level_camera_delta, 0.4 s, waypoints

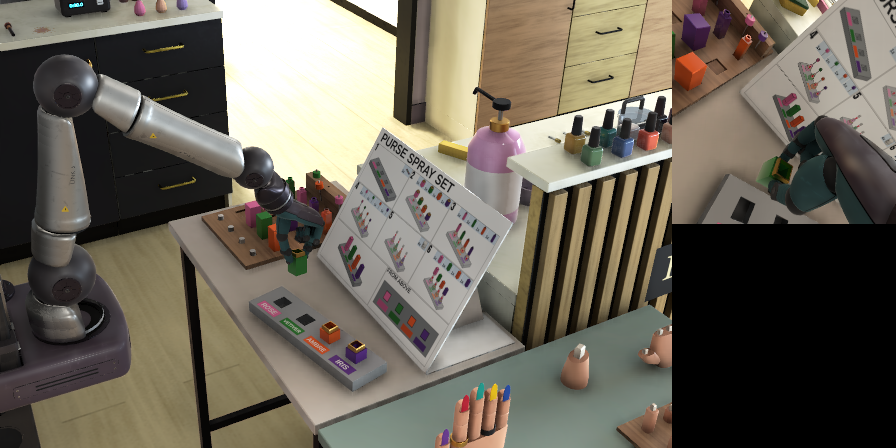R -70 923 1426, -2 99 -15, 78 11 61, 12, tips 15 27 124, 15 64 125, 6 45 63, -10 42 56, -22 41 51. Base. Camera 1033, 0 51 86, 100 -1 0

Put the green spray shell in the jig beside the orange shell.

R517526411495497500488t502521494i504479493m500499500r500500500l501500500 B500500500
